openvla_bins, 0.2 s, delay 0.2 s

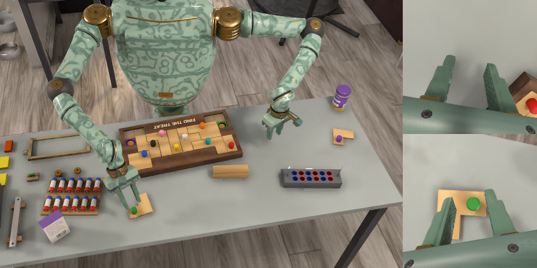R -242 237 1439, 28 87 41, -80 45 -40, 37. L 285 0 1623, -1 65 76, -83 43 -37, 37. Base. Camera 2195, 1 -65 -76

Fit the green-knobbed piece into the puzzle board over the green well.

128 128 128 128 128 128 86 166 125 131 127 111 108 86 128 128 128
